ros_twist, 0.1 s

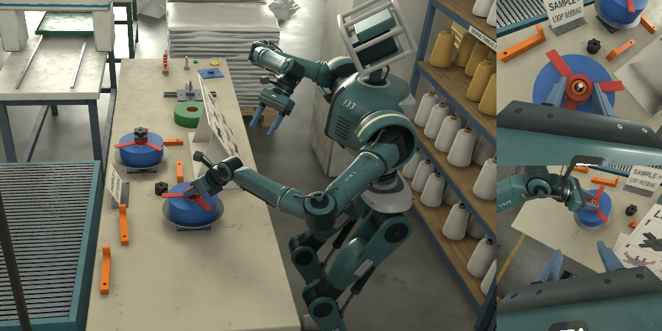R 378 9 296, 49 39 -78, 61 -79 -1, 66. L 600 91 123, 48 -52 -71, -73 -69 0, 47. Base. Camera 683 1531 1139, -15 -83 -54, -99 14 6

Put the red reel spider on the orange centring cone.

right_twist: {linear: {x: 0.000, y: 0.000, z: 0.000}, angular: {x: 0.00, y: 0.00, z: 0.00}}
right_gripper: {position: 0.066}
left_twist: {linear: {x: 0.003, y: 0.005, z: -0.004}, angular: {x: -0.03, y: 0.01, z: 0.00}}
left_gripper: {position: 0.060}
cmd_vel: {linear: {x: 0.000, y: 0.000}, angular: {z: 0.00}}
